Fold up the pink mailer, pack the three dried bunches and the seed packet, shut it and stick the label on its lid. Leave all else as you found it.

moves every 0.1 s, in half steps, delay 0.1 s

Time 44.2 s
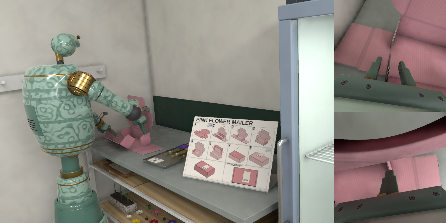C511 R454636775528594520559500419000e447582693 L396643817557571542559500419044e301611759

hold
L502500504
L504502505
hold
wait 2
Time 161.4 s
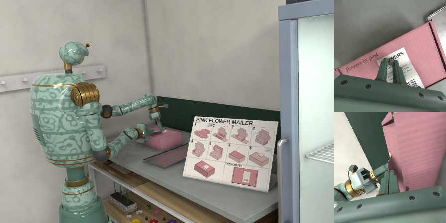C511 R468631765565515574490599489000e405624657 L480634783526596500497501400014e395592772

R500500500
hold
R500498500
R499494497
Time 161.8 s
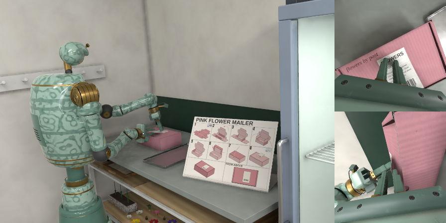C511 R468631765565515574490599489014e405624657 L480634784526596500497501400014e395592772

R494494490 L500510500
R485496480
R472490465
R459480452e472506447
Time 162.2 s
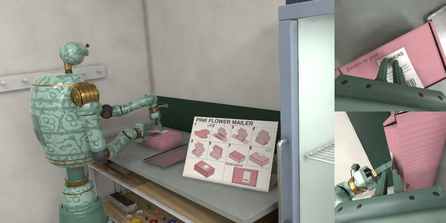C511 R466629762565515574490599489014e404624655 L480634784526596500497501400014e395592772

R460476444500500500513e475504440 L499502497
R475476440e483500437 L495490496
R486474436501500498521e491498438 L483484485
R487474434e492496437 L459486470
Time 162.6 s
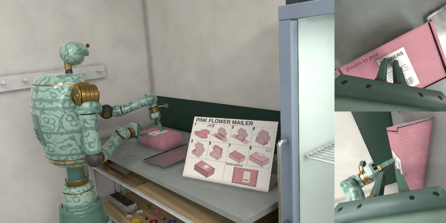C511 R459625750565515575490599488027e399625642 L480633783526597500497500400014e395593772

R491480449e494494453 L454504467
R496490476e497496479 L474520481
L494524495
L500514500
